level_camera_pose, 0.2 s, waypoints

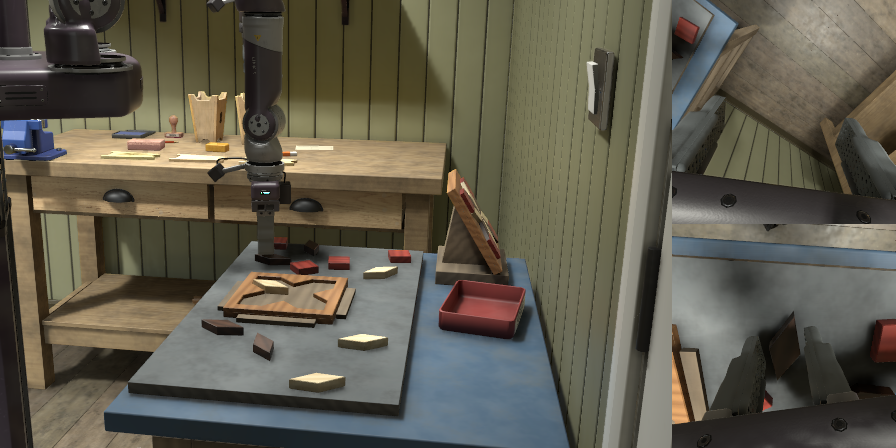R -123 433 1413, 0 100 0, -10 0 100, 35. L -166 145 1721, 0 100 0, -32 0 95, 94. Base. Camera 488, 0 27 96, 100 -1 0
R469608603500600500490500600035 L458536680500600500468500595094 B500500500

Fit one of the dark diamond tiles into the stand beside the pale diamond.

R470611603501600500491500600035 L459536680500600500468499595094
